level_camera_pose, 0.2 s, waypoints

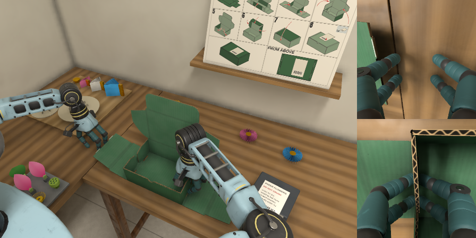R 18 730 503, -1 100 -1, -89 0 45, 0, tips 19 -6 130, 19 7 126, -19 7 125, -19 -7 125. L -337 723 696, 19 98 -10, -86 21 46, 45, tips 18 31 131, 19 -31 131, -19 -31 131, -19 31 131. Base. Camera 1509, -2 66 75, 100 3 0
R504682376499600499411500545000t500500500i500500500m500500500r500500500 L416681424519598490414521546045t500500500i500500500m500500500r500500500 B500500500

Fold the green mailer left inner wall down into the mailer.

R505683376499600499411500545000t500518490i500484491m500487493r500513493 L420682422518598491414520546046m500500499
